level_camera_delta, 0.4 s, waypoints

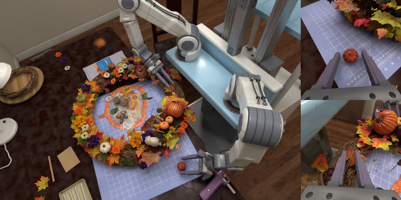R -4 897 691, 60 53 -60, -71 0 -71, 21. L 33 956 271, -75 64 14, 19 0 98, 55. Camera 987, -10 83 55, 99 12 0

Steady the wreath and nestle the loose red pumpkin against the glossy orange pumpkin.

R500505499500500500490 L498506500501501500490
